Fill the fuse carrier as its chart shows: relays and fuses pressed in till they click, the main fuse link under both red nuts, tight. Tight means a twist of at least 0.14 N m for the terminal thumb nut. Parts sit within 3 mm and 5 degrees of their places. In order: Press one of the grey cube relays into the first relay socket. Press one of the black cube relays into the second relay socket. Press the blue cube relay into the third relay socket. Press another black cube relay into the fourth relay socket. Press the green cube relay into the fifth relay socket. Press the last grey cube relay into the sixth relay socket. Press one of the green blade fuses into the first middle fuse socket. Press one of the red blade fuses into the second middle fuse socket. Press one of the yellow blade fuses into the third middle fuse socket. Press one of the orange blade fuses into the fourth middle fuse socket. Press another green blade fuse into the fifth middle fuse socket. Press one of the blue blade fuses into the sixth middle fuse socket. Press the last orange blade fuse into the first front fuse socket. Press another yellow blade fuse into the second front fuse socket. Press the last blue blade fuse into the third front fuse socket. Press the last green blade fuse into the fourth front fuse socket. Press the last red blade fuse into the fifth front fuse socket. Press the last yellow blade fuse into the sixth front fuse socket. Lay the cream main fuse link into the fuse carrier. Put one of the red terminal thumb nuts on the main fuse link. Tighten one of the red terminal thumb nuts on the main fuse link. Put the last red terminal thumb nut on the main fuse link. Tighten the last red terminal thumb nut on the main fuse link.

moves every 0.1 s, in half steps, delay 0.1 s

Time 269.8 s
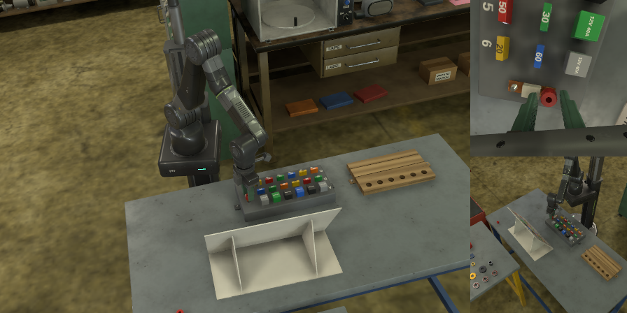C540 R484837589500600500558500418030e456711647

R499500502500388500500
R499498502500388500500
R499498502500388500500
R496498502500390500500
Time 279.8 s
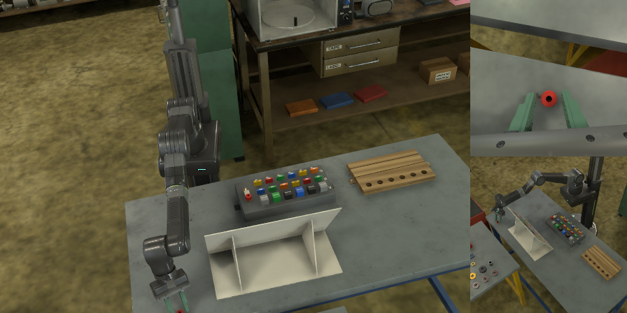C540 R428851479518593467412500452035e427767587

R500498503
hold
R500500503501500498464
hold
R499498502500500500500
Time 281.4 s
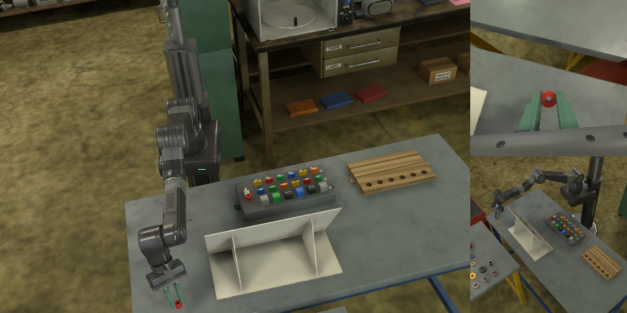C540 R428839479520593468415500447020e427762589

R510444583500482500500
R514474605500482500500
R516492614502482501500
R516496614502482501500
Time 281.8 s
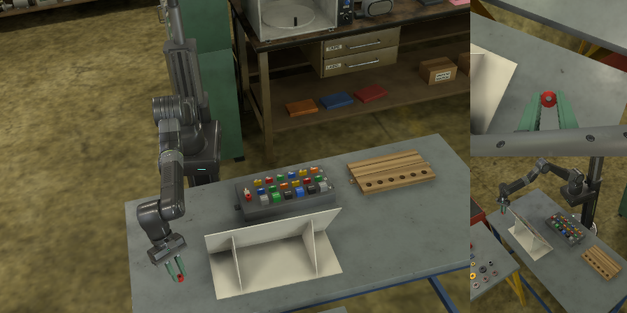C540 R430827495524592470423499436020e426741600

R516500614503482500500
R517500615503482500500
R520498614500482500500
R524498612500482500500
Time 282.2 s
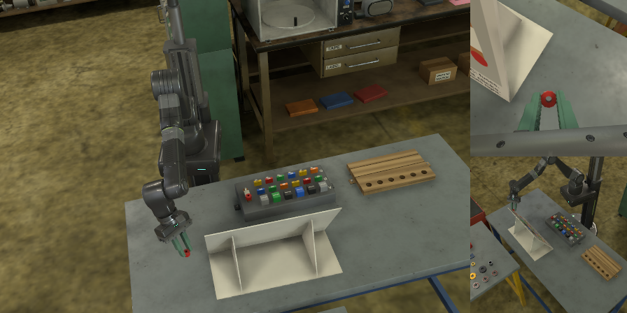C540 R433827519527593474432500427020e426725615

R534498609502482501500
R546500605503482500500
R557500601501480498500
R562498597500480500500
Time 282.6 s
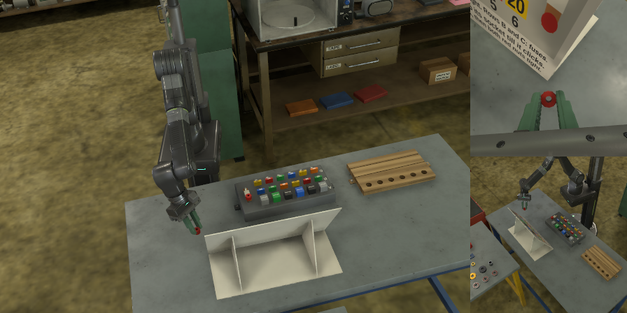C540 R441827543530593478442500418020e428714629

R566498595502482501500
R566498595502482501500
R566500595501482498500
R566498595501482498500
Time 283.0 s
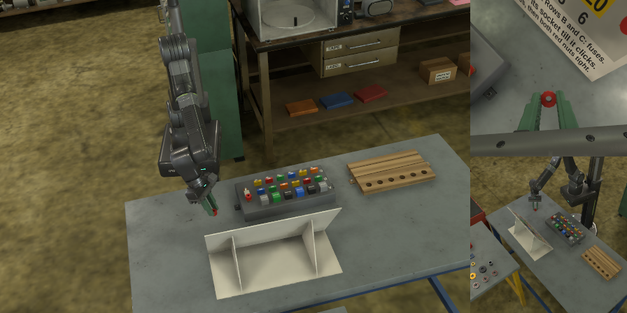C540 R456827566533593483456499410020e433708641

R567498593500482500500
R566498595500482500500
R566500595501482498500
R563502591501482498500
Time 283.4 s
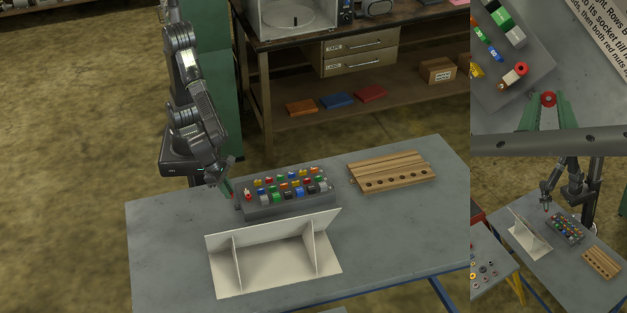C540 R470827586535593488468499405020e436703653

R554508579501482498500
R541516563501482498500
R525522537
R509522516500496500500
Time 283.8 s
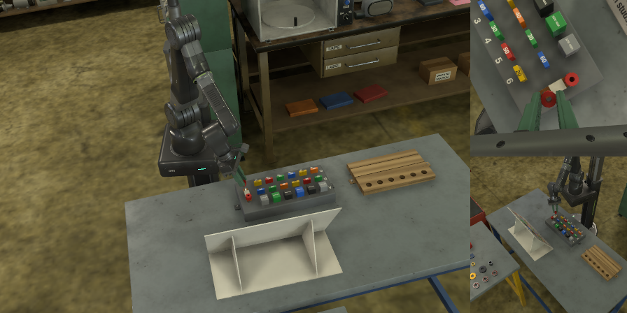C540 R481830601537593493480500402020e439701660

R501514506
hold
hold
hold
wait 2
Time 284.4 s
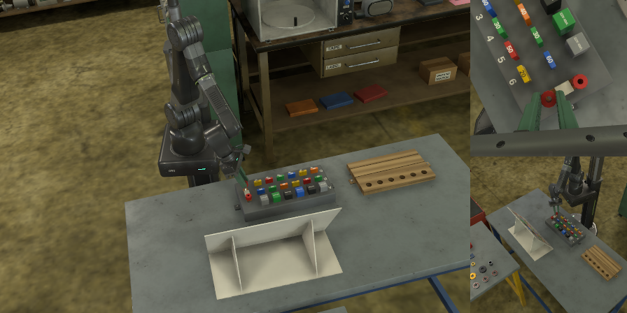C540 R482832602536593493481500402020e441702658

R498500499
hold
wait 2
R499502502
R498508499
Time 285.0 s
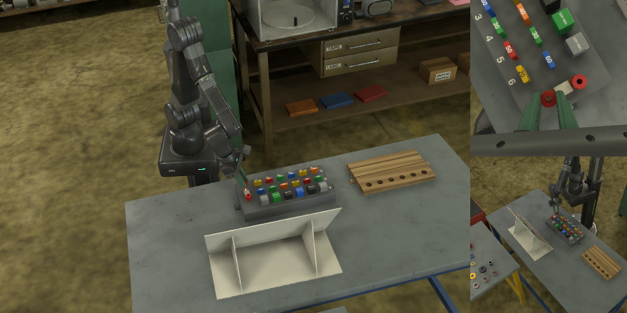C540 R482832602536593493481500402020e441702658

R498510499
R499508502
R499508502
R499510502
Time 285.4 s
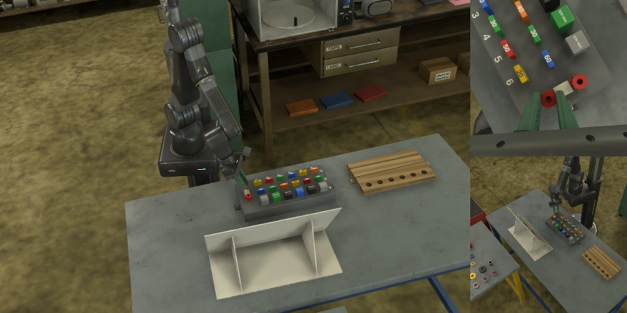C540 R482834602536593493481500402020e442703657

hold
hold
R497504500500500500514
R497504500500500500512
hold
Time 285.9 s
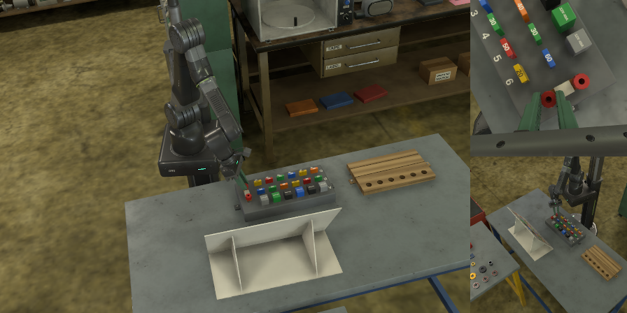C540 R482835602537593493481500402019e443703656

R500502500
R499498502500500503500
R499498502502500514500
R497498500506500526500
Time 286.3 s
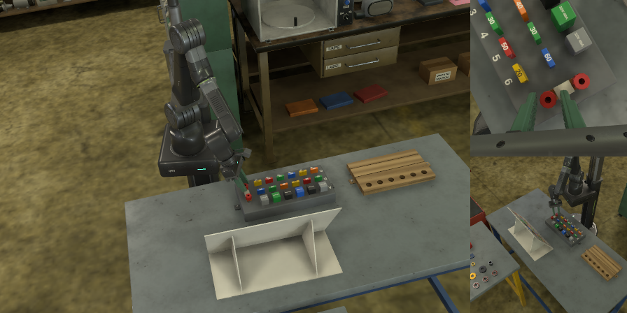C540 R482836602536593493481500402031e443704655

R499498502507500532500
R497498500506500533500
R496498502506500533500
R496498502505500531500
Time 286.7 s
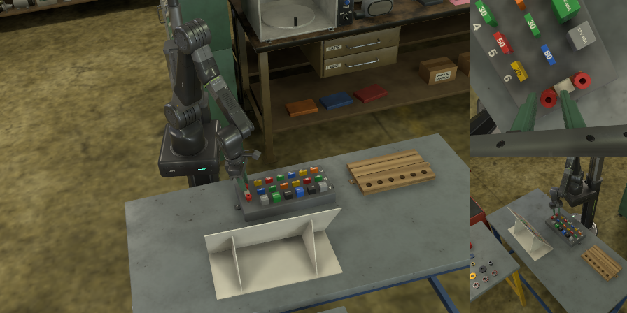C540 R482836602518598497481501402031e448705656

R497500500503500519500
R497500500
hold
R499498502500500500468
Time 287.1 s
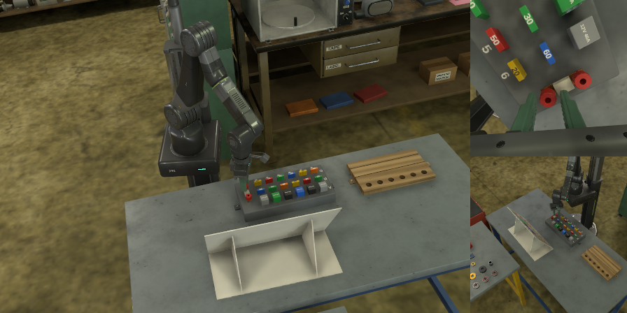C540 R481836602500600500481500402031e453706655

hold
hold
hold
hold
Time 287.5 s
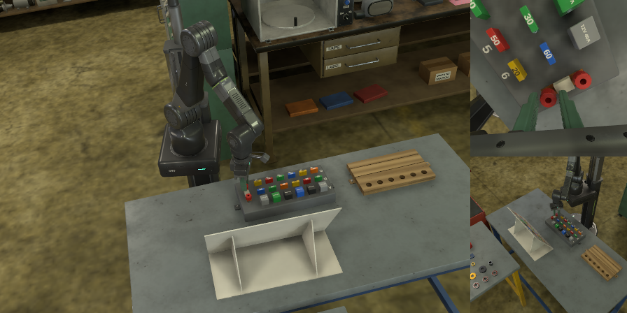C540 R481836602500600500481500402020e453706655

hold
hold
R497500500
R497502500
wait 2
R497502500500544500500
R497502500500588500500
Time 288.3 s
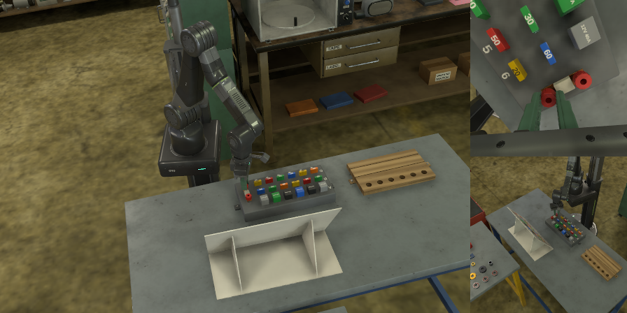C540 R481836602500600500481500402019e453706655

R497502500500604500500
R497502500500604500500
R497502500498606499500
R497502500498606499500
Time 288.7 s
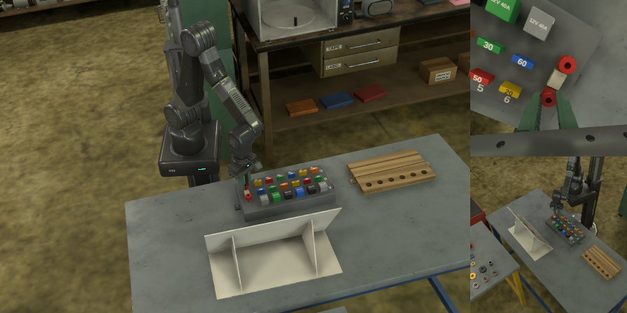C540 R481836602500600500429500430019e453706655

R497502500500606500500
R497502500500606500500
R497502500500606500500
R497502500500606500500
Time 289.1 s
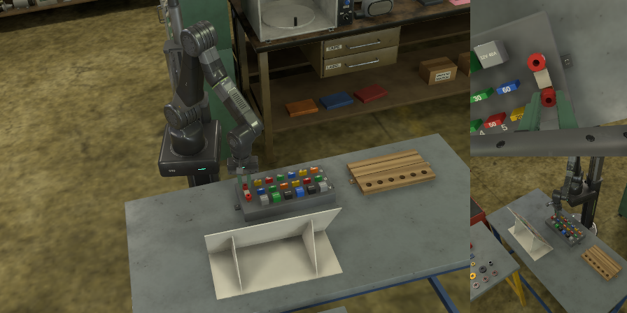C540 R481836602500600500400500500019e453706655

R497502500500606500500
R497502500500606500500
R497502500500606500500
R497502500500606500500
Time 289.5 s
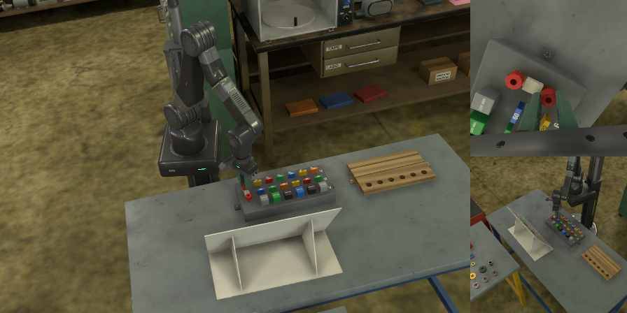C540 R481836602500600500428500570019e453706655

R497502500500606500500
R497502500500606500500
R497502500500606500500
R497502500500598500500
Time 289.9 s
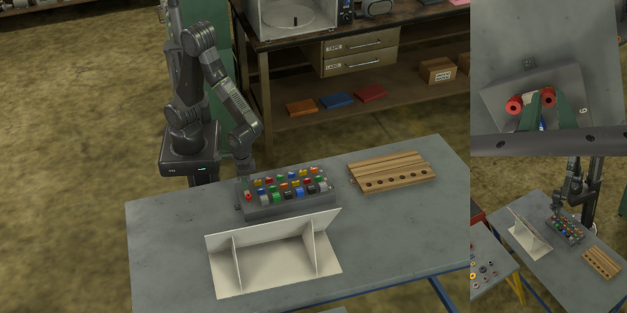C540 R481836602500600500508500600019e453706655

R497502500499562502500
R497502500499524502500
hold
hold
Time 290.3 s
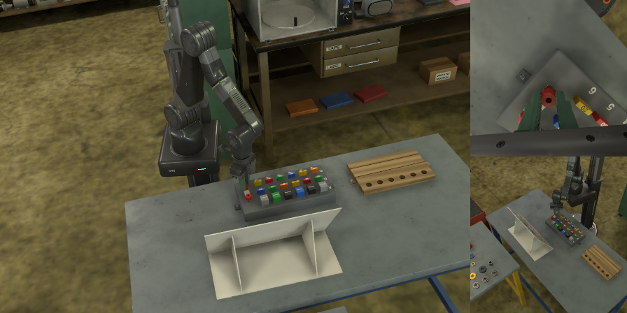C540 R481836602500600500552500585019e453706655

R497502500500500500514
R497502500500500500511
hold
hold
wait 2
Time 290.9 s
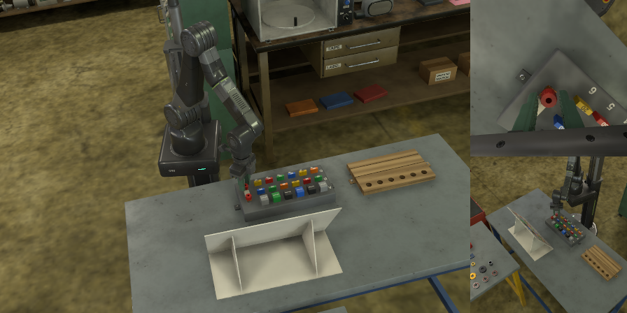C540 R481836602500600500552500585029e453707654

R499498502498498499500
R499500502498484499500
R497502500500466500500
R497502500500434500500
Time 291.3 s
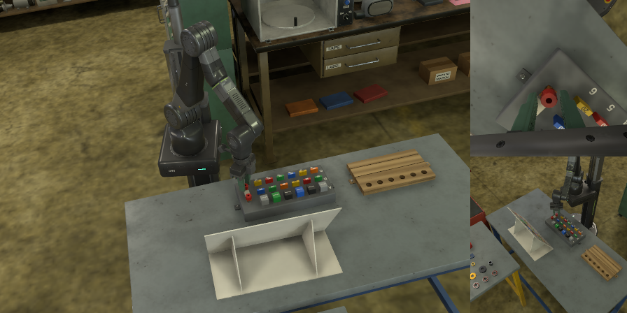C540 R481836602500600500548500588030e453707655

R497500500500408500500
R499498502500394500500
R499498502500392500500
R499498502500392500500
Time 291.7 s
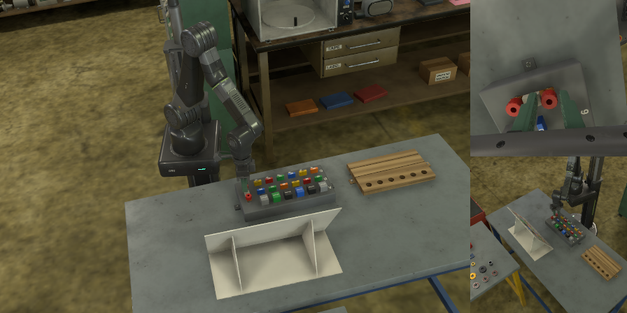C540 R481837602500600500499500600030e453707654

R497500500500392500500
R497500500500390500500
R499500502500390500500
R499498502500392500500
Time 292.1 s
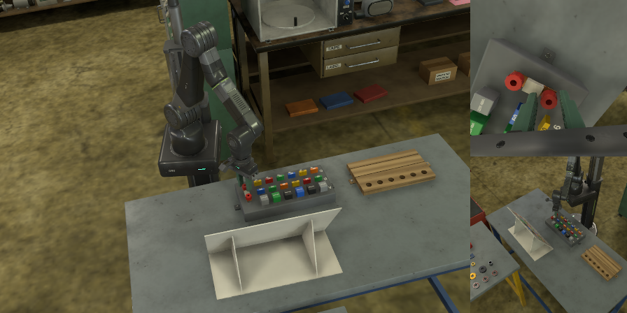C540 R481837602500600500420500561030e453707654

R499498502500392500500
R497498500500392500500
R497500500500392500500
R497500500500392500500
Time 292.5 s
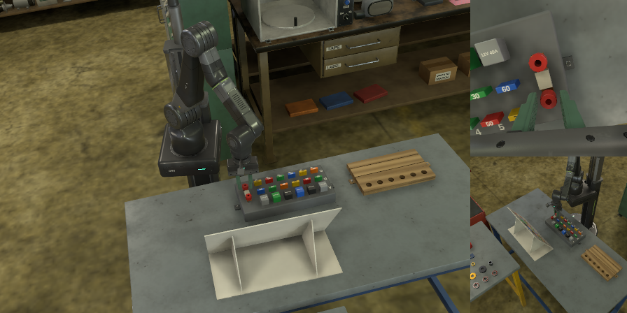C540 R481837602500600500401500485030e453707654

R499498502500390500500
R499498502500390500500
R499498502500392500500
R499500502500392500500
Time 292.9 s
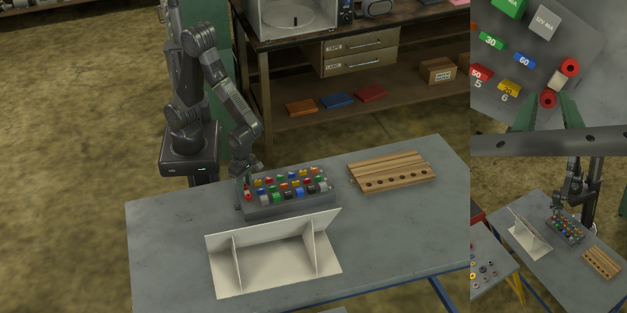C540 R481837602500600500435500424030e453707654

R497500500500392500500
R497498500500392500500
R497498500498392499500
R499498502498390499500
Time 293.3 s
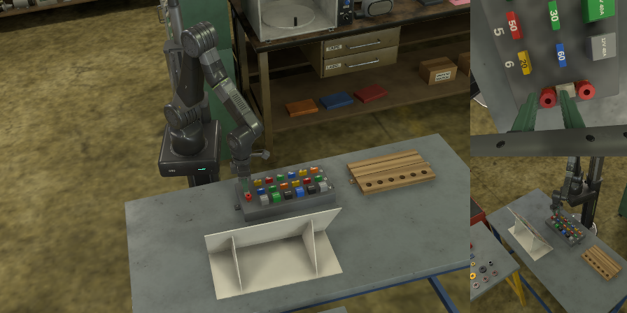C540 R481837602500600501520501402030e453707654

R499498502500390500500
R499500502500392500500
R497500500500392500500
R497498500500392500500
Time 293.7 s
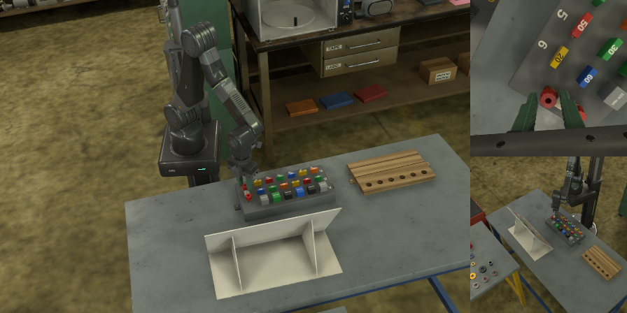C540 R481837602500600500585500447030e453707654

R499498502500392500500
R499500502498392499500
R499500502500398500500
R497498500500436500500
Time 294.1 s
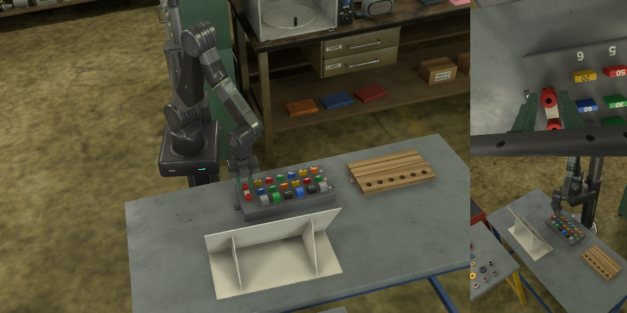C540 R481837602500600500597500524030e453707654

R497498500500476500500
hold
R499498502500500500470
hold
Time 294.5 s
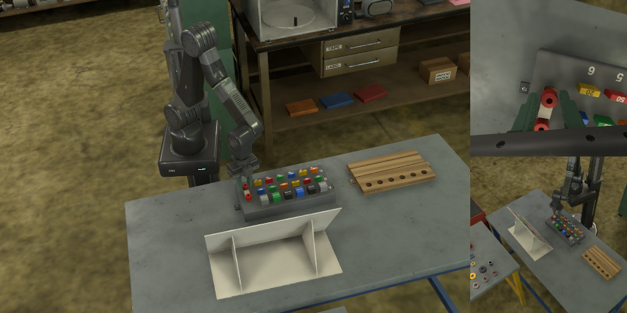C540 R481837602500600500586500551030e453707654

hold
hold
R497500500
hold
R497500500500508500500
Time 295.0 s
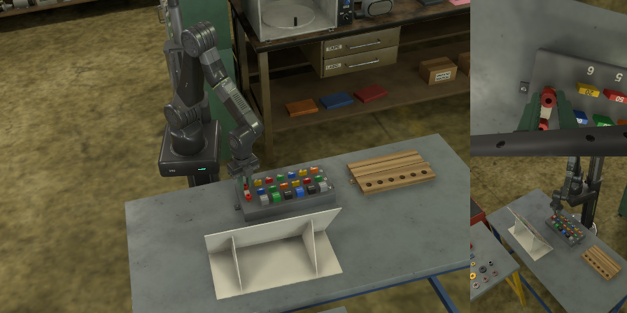C540 R481836602500600500586500551020e453707654

R497500500500546500500
R497500500498588499500
R497500500498608499500
R497500500500612500500
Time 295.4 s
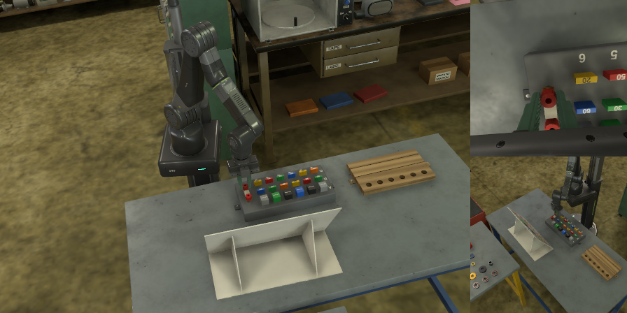C540 R481837602500600500600500510020e453707654

R497500500500612500500
R497500500500610500500
R497500500500610500500
R497500500500612500500
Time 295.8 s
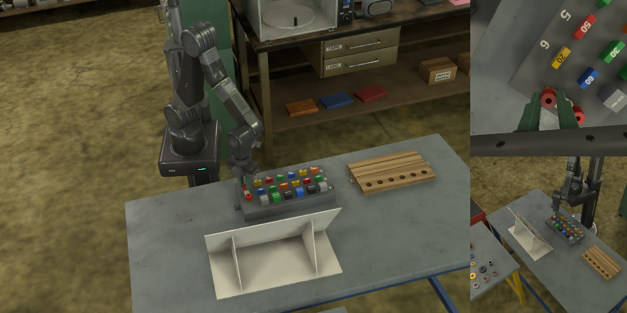C540 R481837602500600500575500434020e453707654

R497500500500612500500
R497500500500612500500
R497498500500612500500
R497498500500612500500
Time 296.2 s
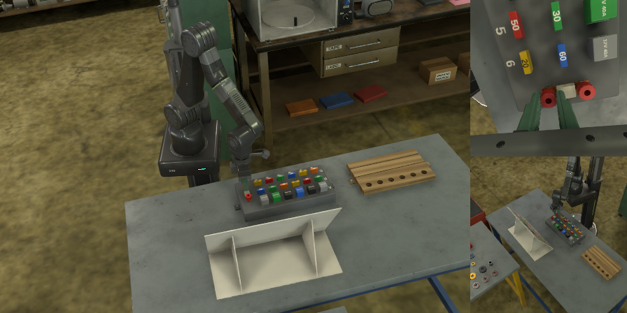C540 R481837602500600500501500400020e453707654

R497498500500610500500
R498498499500610500500
R498498499500612500500
R498498499500612500500
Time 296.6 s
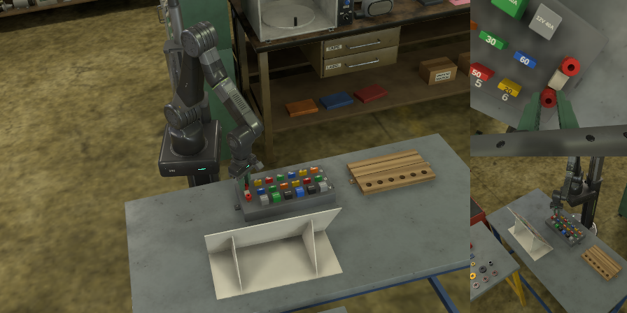C540 R481837602500600501427500431020e453707654

R498498499499612502500
R498498499499612502500
R498498499498610499500
R498498499498610499500
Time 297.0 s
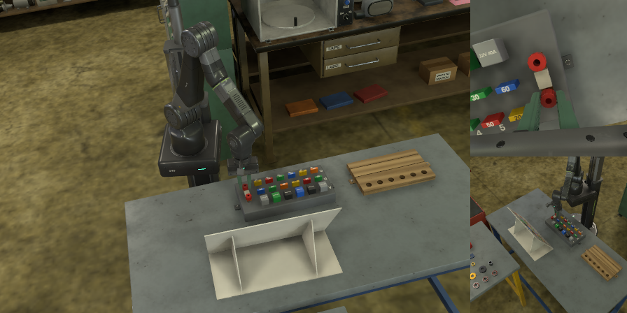C540 R481837602500600501400500507020e453707654

R498498499499612502500
R496498499500612500500
R496498499498612499500
R496498499499612502500
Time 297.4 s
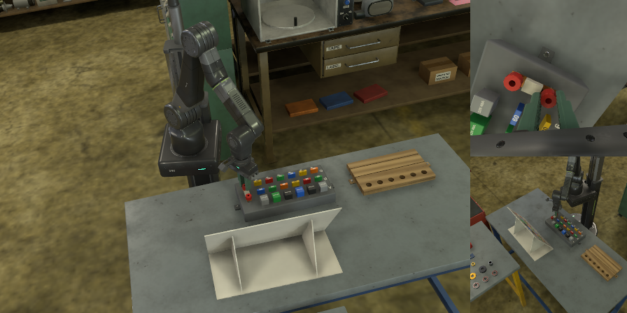C540 R482837602500600501438500578020e453707654

R496498499499610502500
R497498500500610500500
R497498500500612500500
R497498500499604502500
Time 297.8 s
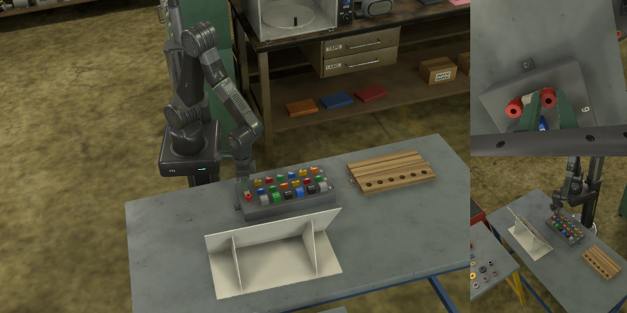C540 R482837602500600500515500599020e453707654

R497498500499566502500
hold
hold
R497498500500500500500
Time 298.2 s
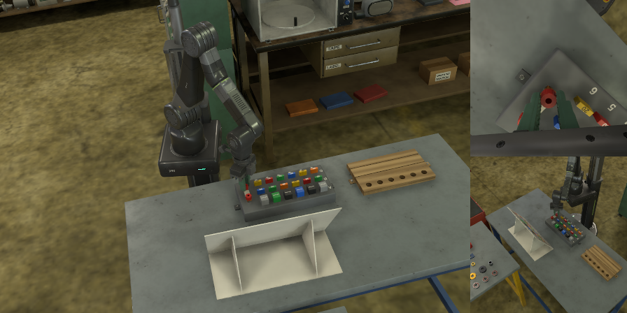C540 R482837602500600500552500585020e453707654

hold
hold
R497498500500500500514
R497498500500500500509
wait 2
R497498500
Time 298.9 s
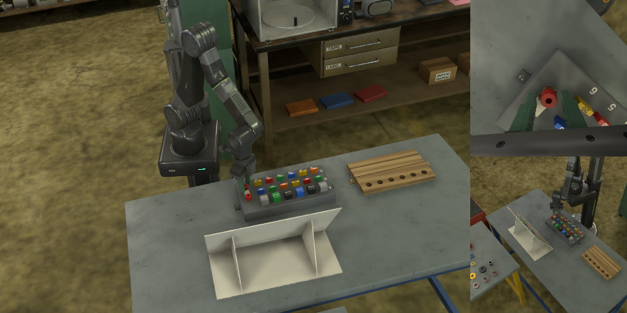C540 R481837602500600500553500585029e453707654

hold
R499498502500492500500
R499498502500454500500
R499500502498412499500
R497500500498392499500
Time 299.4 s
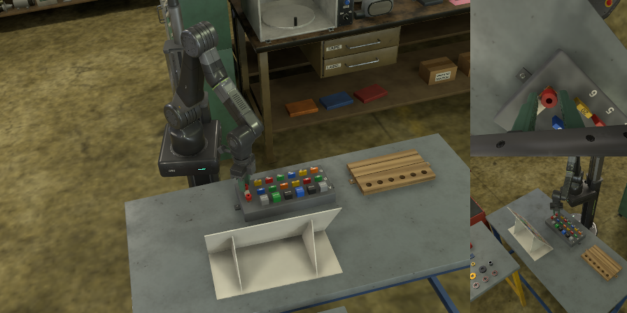C540 R481837602500600501540500592029e453707654

R497498500500390500500
R497498500500390500500
R499500502500388500500
R498500503500388500500
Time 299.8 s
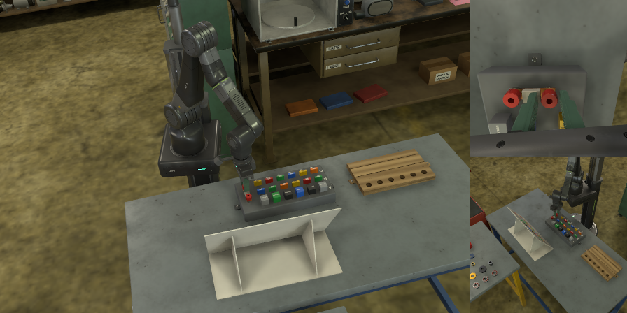C540 R481837602500600500462500592029e453707654

R499498502500388500500
R497498500500388500500
R497498500500390500500
R499500502500390500500
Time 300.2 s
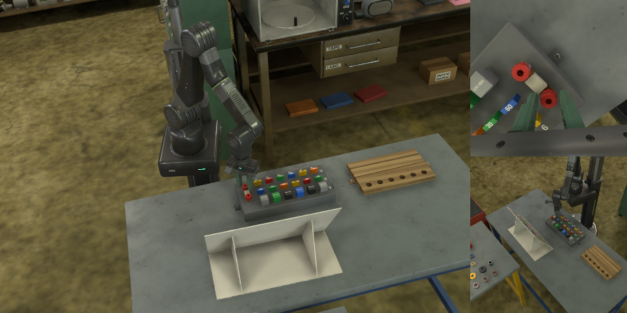C540 R481837602500600500410500543029e453707654

R499498502500388500500
R499498502500388500500
R497498500500388500500
R497500500500390500500
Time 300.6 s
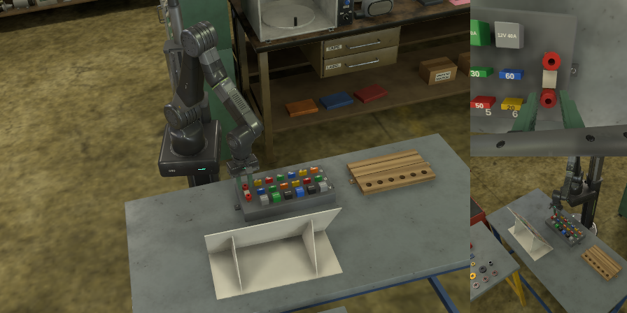C540 R481837602500600500411500453029e453707654

R499500502500390500500
R499498502500388500500
R499498502499388502500
R497498500500388500500
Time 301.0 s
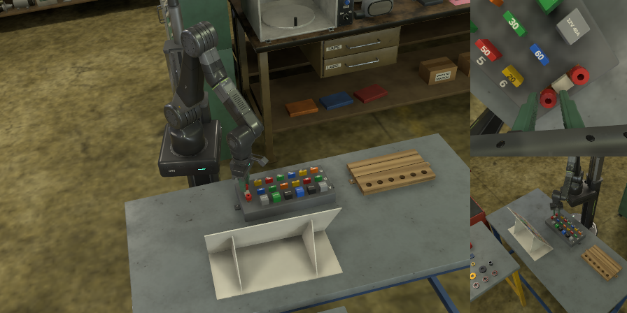C540 R481837602500600501474501403029e453707654

R497500500500388500500
R497500500498390499500
R499498502500390500500
R499498502500388500500
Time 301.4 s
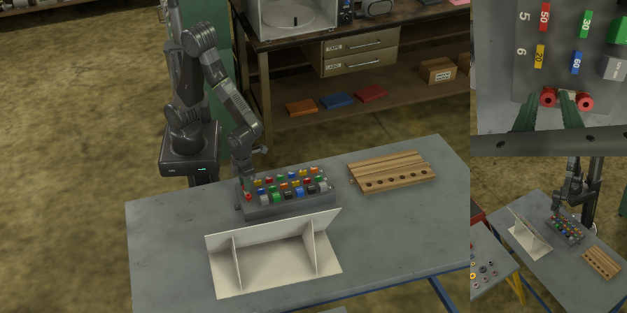C540 R481837602500600500554500416029e453707654

R499500502500388500500
R499500502500390500500
R497498500500390500500
R497498500500388500500
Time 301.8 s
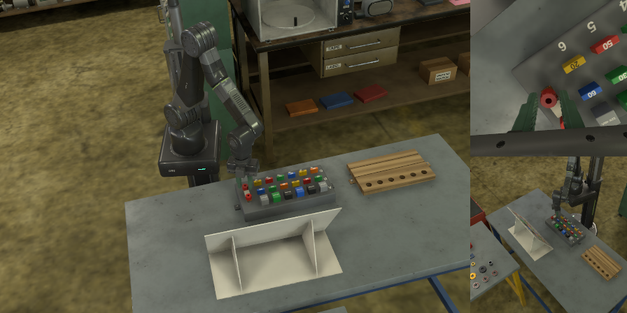C540 R481837602500600500596500472029e453707654

R497498500500396500500
R499498502500434500500
hold
hold
